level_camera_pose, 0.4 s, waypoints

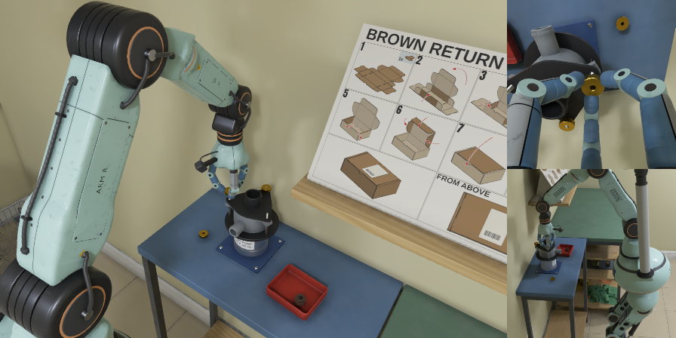R -36 646 785, 0 100 -1, -26 1 97, 20, tips 0 -17 146, 17 10 146, -15 9 146. Base. Camera 834, 2 59 80, 100 -4 0
R491661446500600499474501597020t500500500i500500500m500500500 B500500500

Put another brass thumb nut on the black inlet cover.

R491664446500600499474501597005t500509496i489493494m511493494
